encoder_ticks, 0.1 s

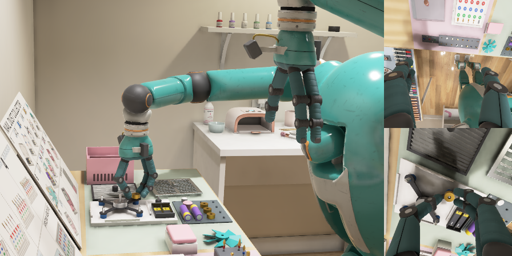R joints 90 54 -62 88 82 -91 -151, 554 -183 45, 0 -1 -100, -91 -40 1, 21, tips 0 -19 145, 12 19 146, -12 18 147. L joints 115 93 -56 114 -60 111 -35, 383 302 319, 0 0 -100, 0 -100 0, 126, tips 0 75 145, 12 -74 147, -12 -74 147. Torso joints 420. Base. Camera 746 1070 481, -25 -95 -21, -97 25 4
3070,2665,1337,3051,2983,1010,325,21,0,-19,145,12,19,146,-12,18,147,3354,3112,1409,3344,1361,3307,1649,126,0,75,145,12,-74,147,-12,-74,147,420,0,0,2048

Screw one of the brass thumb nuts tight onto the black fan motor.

3069,2666,1336,3052,2982,1013,261,20,0,-19,145,12,19,146,-12,18,146,3354,3112,1409,3344,1361,3307,1649,126,0,75,145,12,-74,147,-12,-74,147,420,0,0,2048
